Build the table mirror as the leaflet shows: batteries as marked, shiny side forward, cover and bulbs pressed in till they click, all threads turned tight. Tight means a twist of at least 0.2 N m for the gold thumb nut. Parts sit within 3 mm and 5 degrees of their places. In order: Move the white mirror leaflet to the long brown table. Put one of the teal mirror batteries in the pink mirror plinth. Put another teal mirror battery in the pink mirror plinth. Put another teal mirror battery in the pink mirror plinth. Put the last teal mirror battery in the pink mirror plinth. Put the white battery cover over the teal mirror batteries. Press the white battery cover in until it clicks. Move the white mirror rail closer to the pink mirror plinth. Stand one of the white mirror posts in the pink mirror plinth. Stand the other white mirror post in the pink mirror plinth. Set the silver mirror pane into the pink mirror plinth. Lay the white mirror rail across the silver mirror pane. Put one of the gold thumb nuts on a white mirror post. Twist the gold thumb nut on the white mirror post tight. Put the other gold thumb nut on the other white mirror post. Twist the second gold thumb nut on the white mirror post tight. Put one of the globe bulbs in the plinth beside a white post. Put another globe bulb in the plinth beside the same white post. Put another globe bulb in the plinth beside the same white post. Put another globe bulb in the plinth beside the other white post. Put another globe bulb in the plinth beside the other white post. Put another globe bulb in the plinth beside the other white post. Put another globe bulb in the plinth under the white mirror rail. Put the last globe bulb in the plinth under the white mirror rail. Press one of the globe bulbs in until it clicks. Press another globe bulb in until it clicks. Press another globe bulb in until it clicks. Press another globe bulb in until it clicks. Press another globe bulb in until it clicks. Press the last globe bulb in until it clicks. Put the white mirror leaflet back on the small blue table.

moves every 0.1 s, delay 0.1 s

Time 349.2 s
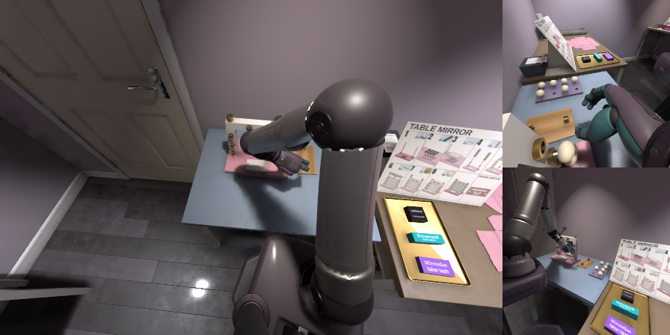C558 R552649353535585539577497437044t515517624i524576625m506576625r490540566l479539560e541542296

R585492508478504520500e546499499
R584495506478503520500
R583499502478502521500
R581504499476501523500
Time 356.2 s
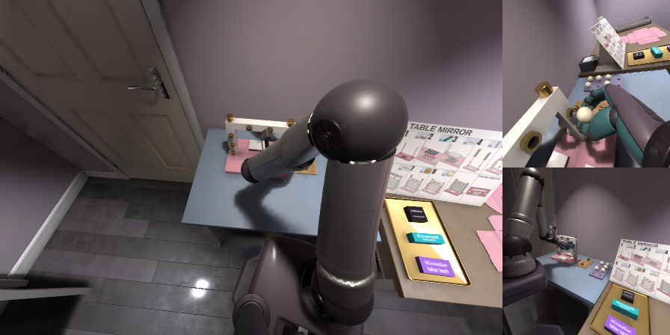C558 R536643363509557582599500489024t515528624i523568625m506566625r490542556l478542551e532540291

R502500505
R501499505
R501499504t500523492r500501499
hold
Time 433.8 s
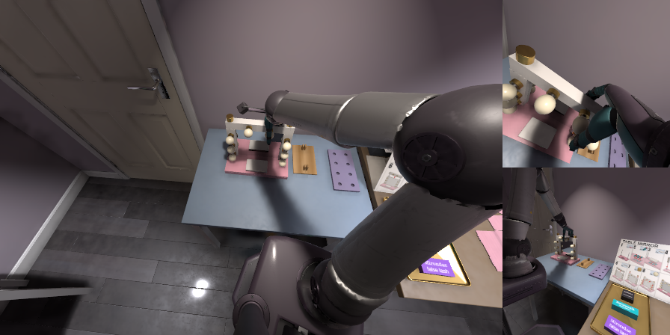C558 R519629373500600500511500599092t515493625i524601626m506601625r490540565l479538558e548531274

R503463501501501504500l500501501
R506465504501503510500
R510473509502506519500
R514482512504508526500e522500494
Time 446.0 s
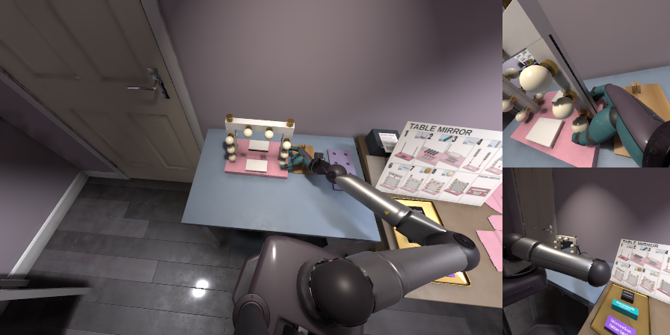C558 R538674371414550509511501599068t516505625i524588626m506588625r490540562l479539555e631631268

Rr500500497l500500498
Rt500533496i499482499m499481497
Rt500516500i499492500m500491499r500500499
R500499499t500499500i500501500m500501500r500500501l500500501
R501499499t500498500i500503500m500502500
Rt500496500i500504500m500504500
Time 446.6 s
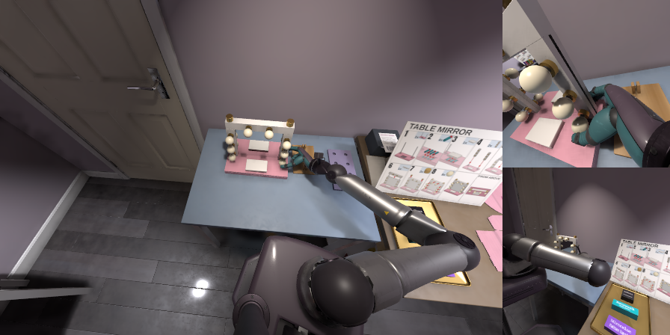C558 R538674371414550509511501599071t516503625i524589626m507589625r490540560l479539554e631631268

Rt499490500i500510500m500511500r500500502l500500502
R500499499t499490499m500512500l500500503
Rt499495499m500507500r500500502l501500504
Rr500500502l501500502
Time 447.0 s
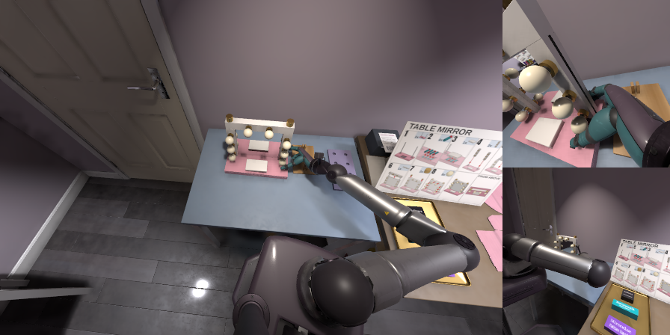C558 R538674371414550510511501599092t515493625i524600626m507601625r490540562l478539557e631631268

R502498499r500500502l501500502
R510493498r500500502l500500501
R519488497501501500500t500499500r500500502
R527483495504503500500
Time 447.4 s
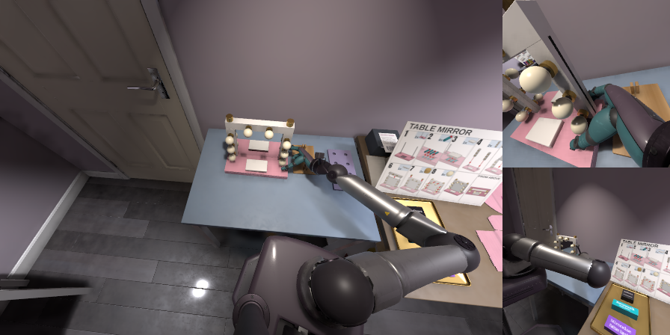C558 R540672371414550510511500599091t515494624i524600626m507601625r490540565l479539559e631633265

R529481492508506501500
R528481489515512502500
R525481487521517504500
R520484486522517504500e508466477
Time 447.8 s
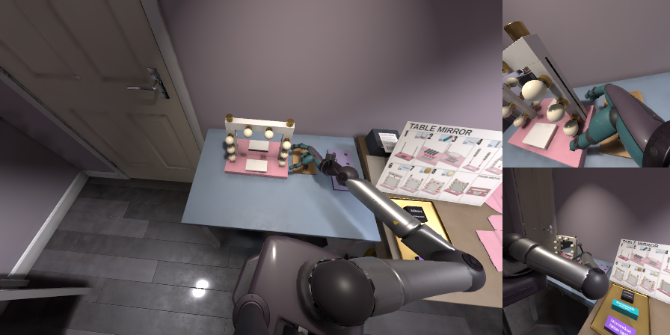C558 R549667369415547523520490597092t515493624i524600626m507601625r490540566l479539559e633633253

R516487487518514504500e506468486
R510492492511509502500e502485493
Re501495496
hold
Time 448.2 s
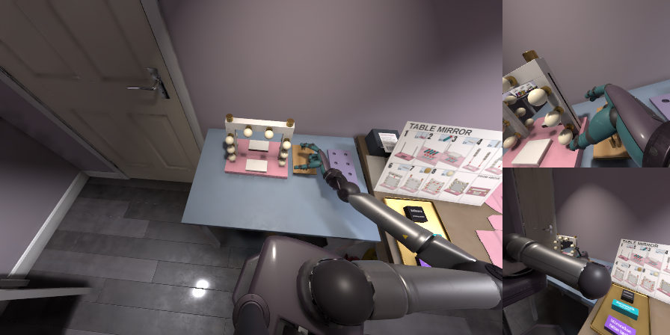C558 R555662367418538543535473590092t515493624i524600626m507601625r490540566l479539559e634625250

hold
hold
R499499499
R499496499e500497500
R499491499e500492500
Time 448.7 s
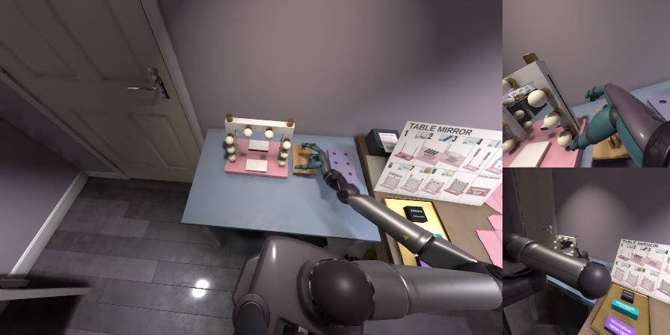C558 R555662366419538544536473589092t515493624i524600626m507601625r490540566l479539559e634625250

R500484499e500485500
R500478499e500478501
R500473499e500472502
R499471499e500471501
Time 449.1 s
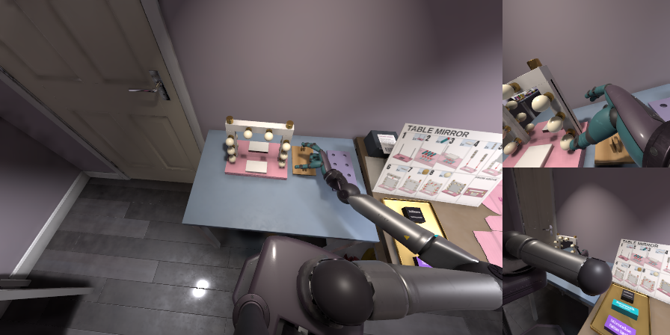C558 R555661366419538544536473589092t515493624i524600626m507601625r490540566l479539559e634622250

R499471499e500471501
R499472499e500473500
R500474499e499475501
R499472500e500473501
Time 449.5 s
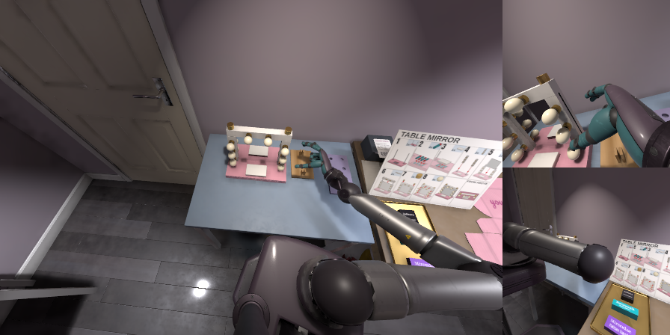C558 R555660366419538544536473589092t515493624i524600626m507601625r490540566l479539559e634622250

R500473500e500474500
R499472499e500473500
R499472499e500473500
R499473499e500474500
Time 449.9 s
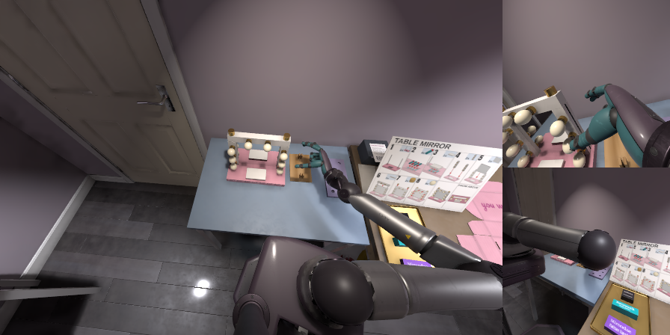C558 R555660366419538544536473589092t515493624i524600626m507601625r490540566l479539559e634622250

R499474499e500475500
R500474499e500475500
R500476499e500477500
R500479499e500479500
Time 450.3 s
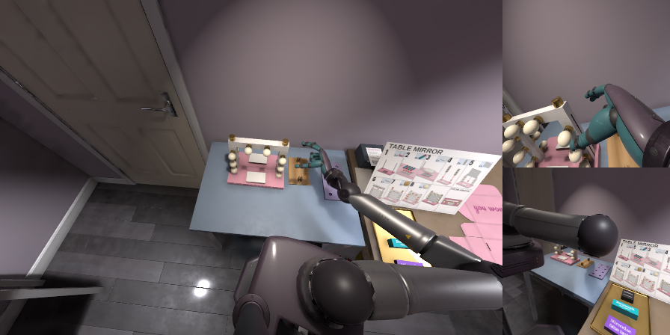C558 R555660366419538544536473589092t515493624i524600626m507601625r490540566l479539559e634622250

R499480499e500481500
R499480499e500480500
R499477499e500478500
R499476499e500477500
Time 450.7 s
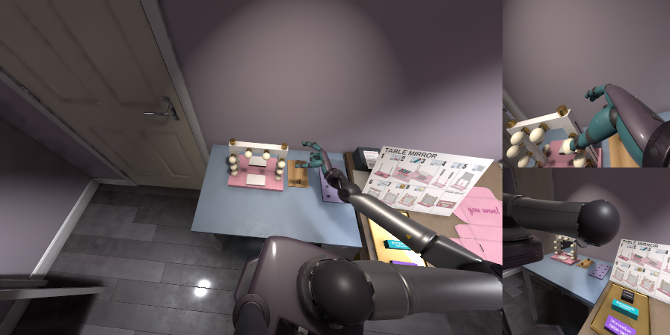C558 R555660366419538544536473589092t515493624i524600626m507601625r490540566l479539559e634622250

R499477499e500478500
R499478499e500479500
R499479499e500480500
R499482499e499484500
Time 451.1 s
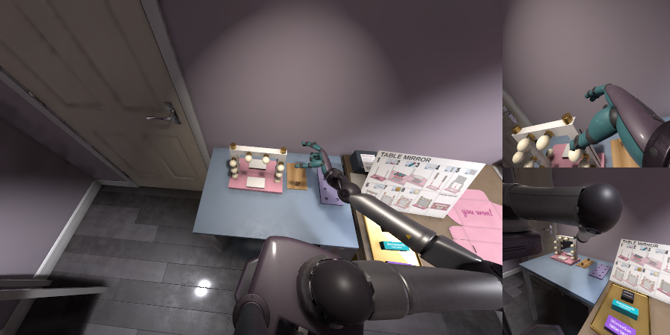C558 R555660366419538544536473589092t515493624i524600626m507601625r490540566l479539559e634622250

R499488499e499490499
Re499496499
hold
hold
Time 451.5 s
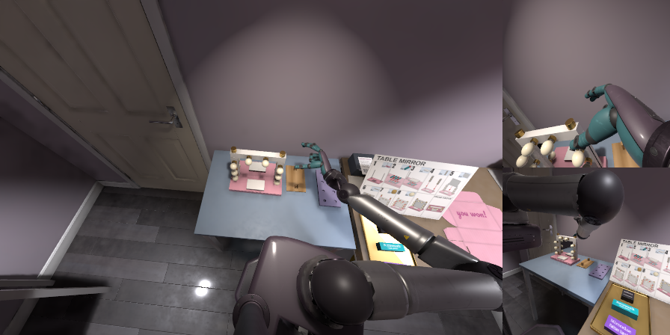C558 R555662366419538544536473589092t515493624i524600626m507601625r490540566l479539559e634625250

hold
R514492499501499495500t500506500i500495500m500494500e501492491
R530485499501499490500t500512500i500489500m500488500e502476485
R549478500501499483500i500489500m500488500e502442486
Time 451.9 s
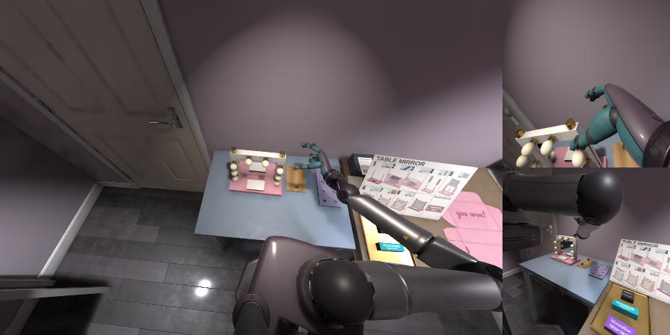C558 R557661366419539544535471589086t515496625i524597626m507598625r490540566l479539559e634623247

R559475500501498479500t500510500i500490500m500488500e497410495
R565474501500496477500t500511500i500489500m500488500e487389507
R567474501498494476500t500511500i500489500m500488500e473382518
R569476502495492475500t500510500i500489500m500488500e461389529
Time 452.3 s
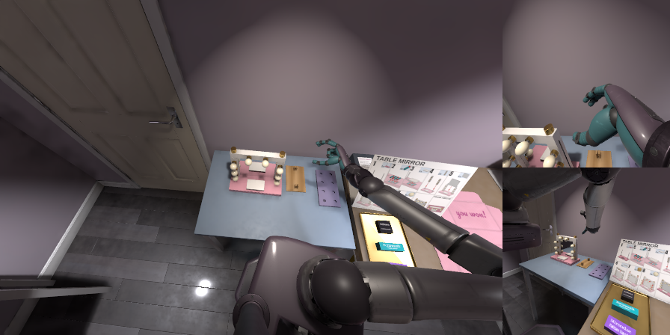C558 R577655367429557543525463590056t515510625i524582626m507582626r490540566l479539559e631591248

R571479503491490474500t500509500m500495500e453404538
R572483505487487474500t500508500i500494500m500495500e451424546
R573486506483485474500t500502499i500497499m500497499e455446553
R572491507479483474500t501512497i499491498m500490497r500501498l500500498
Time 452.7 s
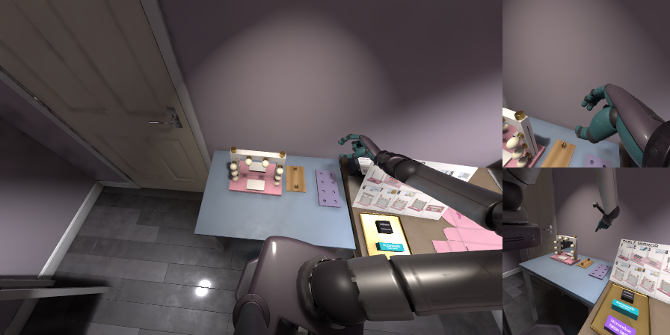C558 R601650368445579528503468595036t515521625i524572626m507573625r490540566l479539559e616563262

R572495508476483473500t500503499i500497499m500498499r500501500l501500500
R570500508474483473500t501512498i500494499m500496499r500500498l500500499
R570503508473484473500t500496502i501503501m500504502r500500502l500500501
R569505508473487472500l500500501
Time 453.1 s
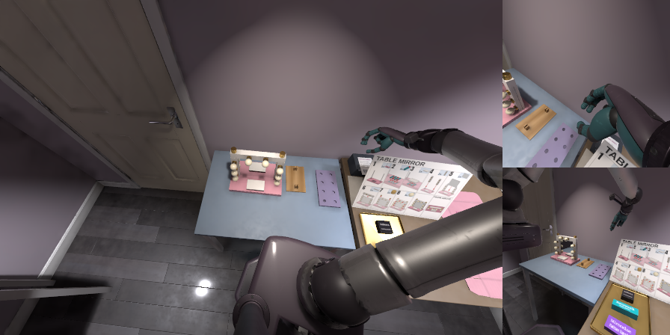C558 R626649369469595496479497598022t516530623i523566624m507567624r490540564l479539559e608563282

R569507507474491471500
R568508506478497469500
R566509504482503468500
R565509503486508467500
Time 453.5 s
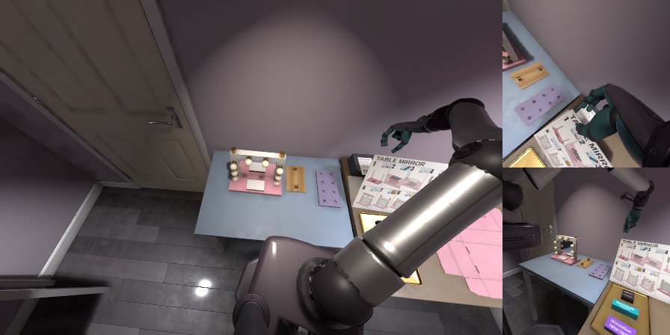C558 R651651370502595467475532591031t515524625i524570625m507571625r490541566l479539560e605573298

R565510502489512466500
R561513500492512468500
R555517497493511472500
R542521492496507480500
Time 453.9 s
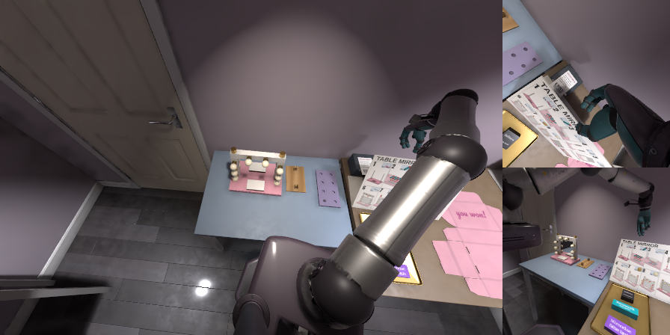C558 R673653371530583454502548588032t515523625i524570625m507571625r490541566l479539560e602582307

R529524488498504488500
R517519488499501494500
R508512492
R502505496500500499500
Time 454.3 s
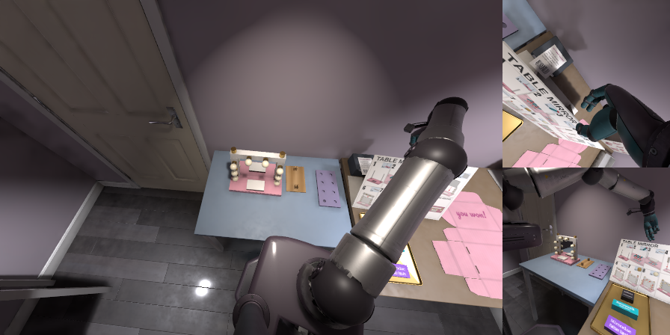C558 R683659368539577449514550586032t515523625i524570625m507571625r490541566l479539560e603586308

hold
hold
hold
R503508494
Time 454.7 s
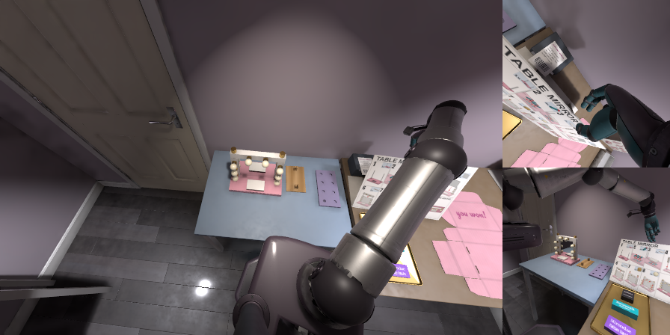C558 R684660367539577449514550586032t515523625i524570625m507571625r490541566l479539560e603586308

R507516489
R510524484
R511525483
R510522484
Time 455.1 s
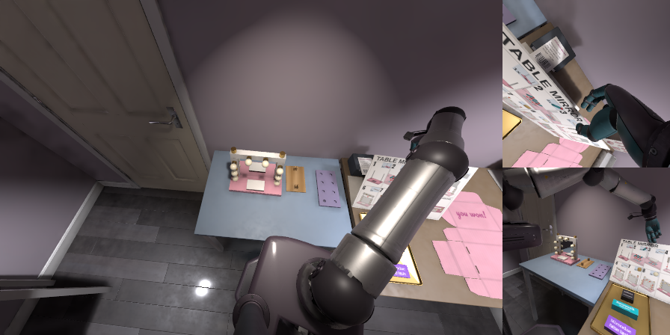C558 R687666363539577449514550586032t515523625i524570625m507571625r490541566l479539560e605587307

R508517487500500499500t500507500i500495500m500495500
R505511491
Rt500507500i500495500m500494500
Rt500506500i500495500m500494500
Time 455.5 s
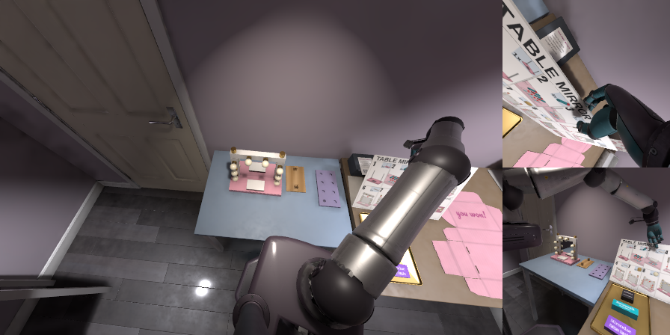C558 R689671360539577449514550586020t516530625i524565625m507566626r490541566l479539560e606589306

R500500499500500500500t499506500i500495500m500494500
Rt499506500i500495500m500494500
R499499499t500506500i500495500m500494500
Rt500506500i500495500m500494500
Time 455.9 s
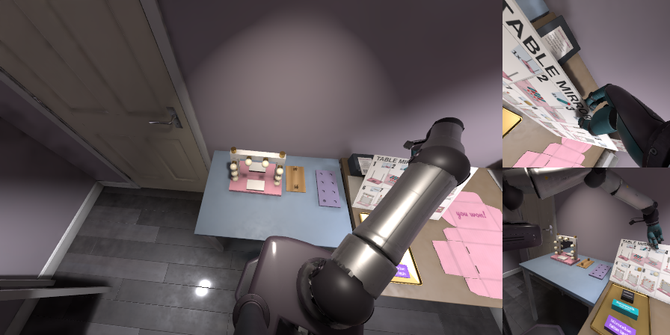C558 R689671360539577449514550586007t515537625i524559625m507558626r490541566l479539560e606589306

Ri500495500m500494500
Rt500501499i500495500m500494500
Ri500494500m500498500
Rt501510497i499497499m499496498r500500499
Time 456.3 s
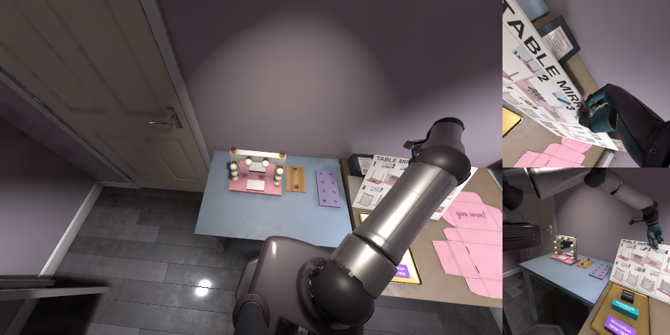C558 R689671360539577449514550586001t515537625i524554626m507553626r490541566l479539560e606589306

Rt503523491i497493496m499491494r500500497l500500498
Rt504534484i496488493m498486491l501500497
Rt505535482i497486493m498484491r500500497
Rm497484491r500500497l501501497
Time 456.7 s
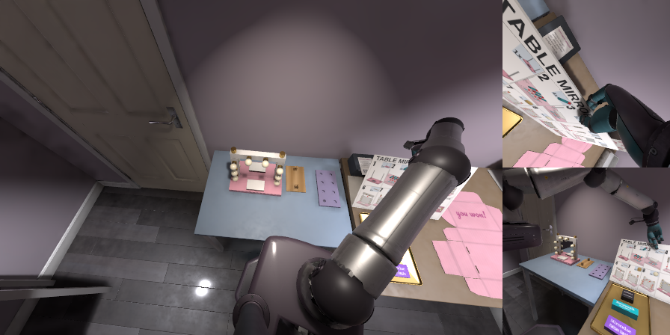C558 R689671360539577449514550586000t515541624i523553625m509553625r490540563l479539557e606589306

Rt504533483r500500497
Rr500500497l500500498
Rr500500497l500500498
hold
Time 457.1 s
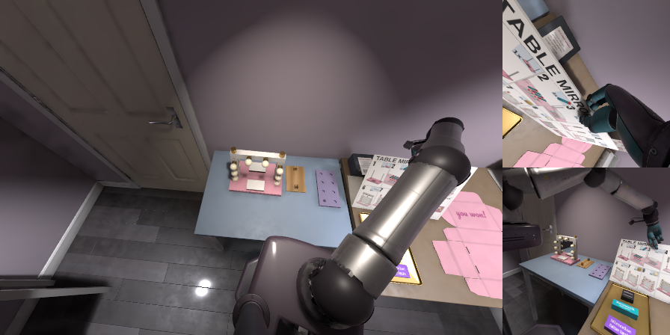C558 R689671360539577449514550586000t515541624i525553625m506553625r490540560l479540554e606589306

Rr500501497l500501498
R498499499
hold
Rr499501499l500501498
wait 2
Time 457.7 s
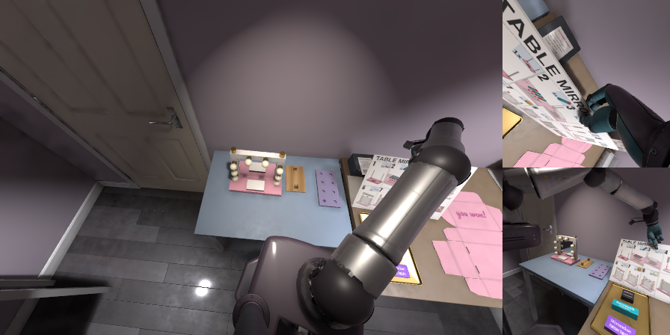C558 R689671360539577449514550586000t515541624i525553625m506553625r490542557l478541551e606589306

R499495497m499484490r500501499
R498491495
R498487492
R498485491
R497484490
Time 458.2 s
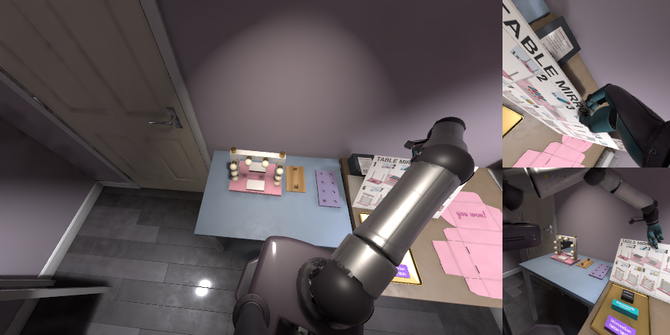C558 R689669359539577449514550586000t515541624i525553625m507553625r490543556l478542551e605585305

R497485489
R497484489
R497485488
R497485488
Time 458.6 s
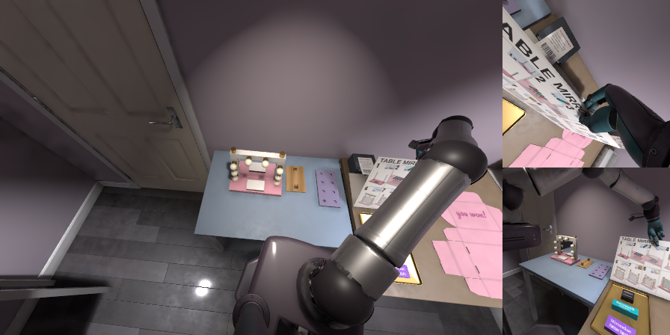C558 R688665355539577449514550586000t516541624i525553625m507553625r490543556l478542551e604579302

R497486488
R497486488
R497487489
R497490492
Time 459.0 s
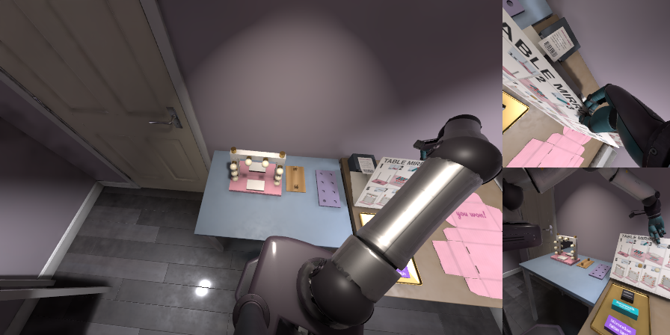C558 R688661352539577449514550586000t516541624i525553625m507553625r490543556l478542551e603574300

hold
hold
hold
R498498492
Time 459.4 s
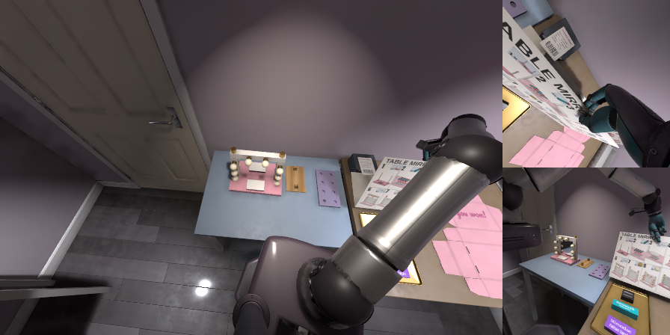C558 R687659350539577449514550586000t516541624i525553625m507553625r490543556l478542551e603573299

R498498485
R497497480
R496495479
R494488482
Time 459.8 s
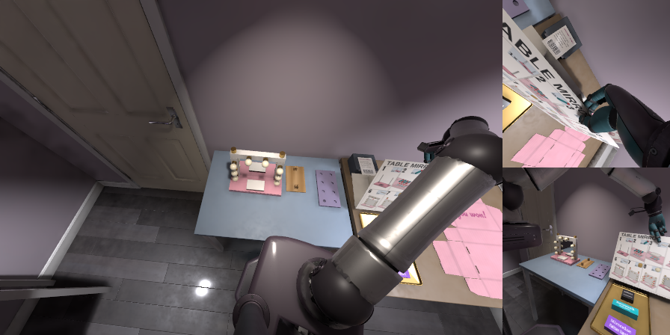C558 R687659346539577449514550586000t516541624i525553625m507553625r490543556l478542551e602569297

R492481485
R489476487
R485476487
R474481485
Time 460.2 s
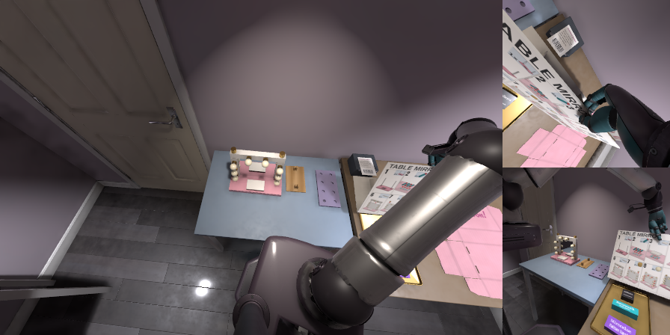C558 R684653341539577449514549586000t516541624i525553625m507553625r490543556l478542551e599562293

R461488483
R451493481
R445496480499499500500t503534483i495486493m498485492
R443498479
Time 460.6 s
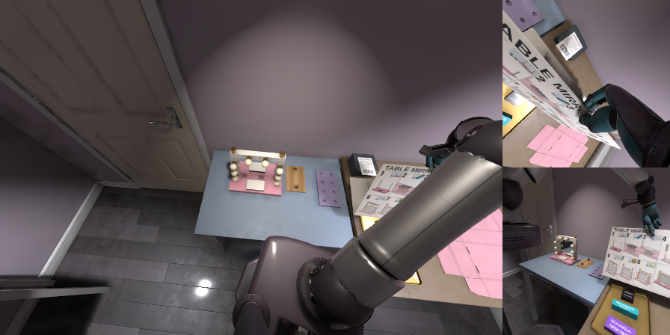C558 R672650336540577449514549586000t516541624i525553625m507553625r490543556l478542551e589551289

R443499479
R443499478
R443499478i495485493m500484491
R443499478
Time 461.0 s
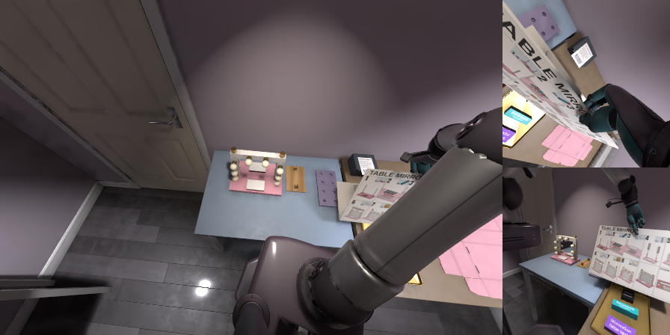C558 R654649329540576449513550586000t515541625i525553625m505553625r490543556l478542551e577541284

R443499479500499501500
R443499481
R442499483
R440500486
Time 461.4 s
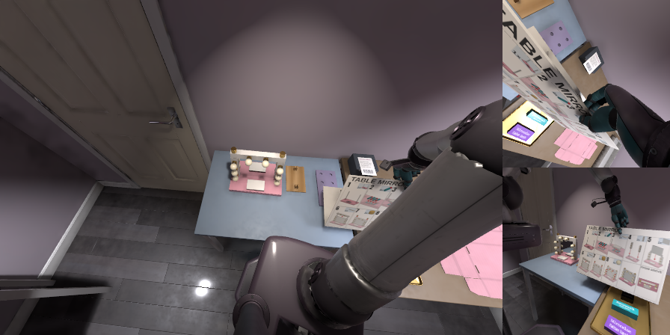C558 R635649323540577450512549586000t515541625i525553625m505553625r490543556l478542551e566535278

R439500488
R435500490499500500500
R432501492
R430501496t502533483
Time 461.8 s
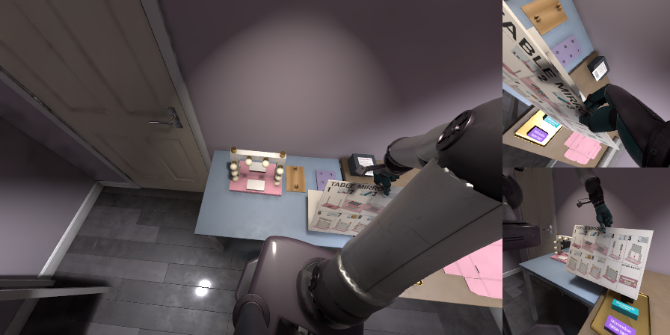C558 R615650319541577450512550586000t515541625i525553625m505552625r490543556l478542551e555531272

R429502499
R429501502
R429502503
R429502503
